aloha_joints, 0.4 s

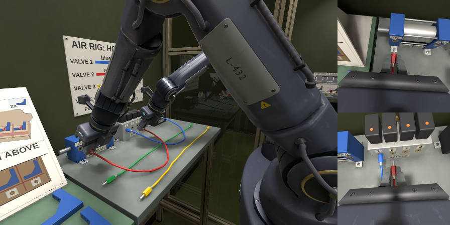R joints -17 50 12 90 100 -39 82, 614 -12 64, 60 0 -80, -1 -100 0, 13. L joints 10 35 11 98 111 -21 50, 616 242 64, 59 0 -81, 0 -100 0, 13. Torso joints 487. Base. Camera 140 531 320, 50 -83 -26, -85 -52 1
[0.180, 0.610, 0.188, 1.708, 1.944, -0.373, 0.868, 0.12, -0.295, 0.867, 0.217, 1.565, 1.749, -0.683, 1.424, 0.12, 0.487, 0.000, 0.000, 0.000]

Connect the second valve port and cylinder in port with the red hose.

[0.180, 0.621, 0.182, 1.702, 1.935, -0.365, 0.873, 0.00, -0.293, 0.873, 0.215, 1.563, 1.741, -0.673, 1.427, 0.00, 0.487, 0.000, 0.000, 0.000]
